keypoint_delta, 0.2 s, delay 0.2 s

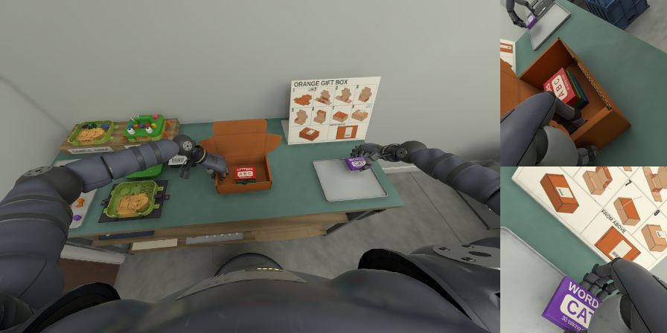R 484 611 436, 1 100 0, -16 1 99, 55, tips 16 12 125, 21 82 125, 4 82 125, -13 81 122, -28 79 110. L -136 628 366, -7 100 1, -100 -7 -2, 4, tips 16 -33 124, 23 -53 125, 5 -52 124, -10 -44 56, -22 -41 50. Base. Head -6 56. Camera 669, 0 83 56, 100 0 0

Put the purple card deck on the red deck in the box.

R413477488496500514502499485t500517498i500490499m500495499r500497499l500500500 L500500500504500500495499500t501483494i498508497m500508495r500500500l500500500 B500500500
